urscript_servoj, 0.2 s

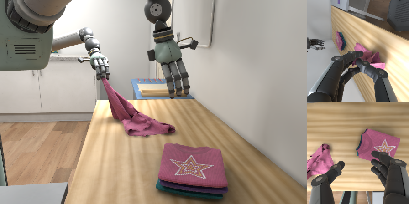R joints 155 77 -144 131 -84 1 -110, 426 -414 245, 24 -9 -97, -37 -93 -1, 66, tips 0 -43 145, 23 42 147, 0 41 146, -23 42 147. L joints 33 60 -33 128 -67 17 52, 384 95 203, -7 -79 -60, 6 60 -80, 0, tips 0 4 143, 23 4 143, 0 -14 149, -23 4 143. Torso joints 749. Base. Camera -21 -988 398, 52 81 -27, 84 -54 3
servoj([2.6997, 1.3464, -2.5184, 2.2842, -1.4656, 0.0181, -1.9208]) # right
rq_move(121) # right
set_thumb([0.000, -0.043, 0.145]) # right
set_index([0.023, 0.042, 0.147]) # right
set_middle([0.000, 0.041, 0.146]) # right
set_ring([-0.023, 0.042, 0.147]) # right
servoj([0.5810, 1.0489, -0.5719, 2.2409, -1.1768, 0.2956, 0.9112]) # left
rq_move(255) # left
set_thumb([0.000, 0.004, 0.143]) # left
set_index([0.023, 0.004, 0.143]) # left
set_middle([0.000, -0.014, 0.149]) # left
set_ring([-0.023, 0.004, 0.143]) # left
set_torso([0.749])
set_base([0.000, 0.000, 0.0000])

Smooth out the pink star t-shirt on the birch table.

rq_move(120) # right
servoj([0.5561, 1.0762, -0.5767, 2.2576, -1.1799, 0.3166, 0.8667]) # left
set_thumb([0.000, -0.009, 0.136]) # left
set_index([0.023, 0.003, 0.143]) # left
set_middle([0.000, 0.004, 0.142]) # left
set_ring([-0.023, 0.003, 0.143]) # left
set_base([0.000, 0.000, -0.0006])
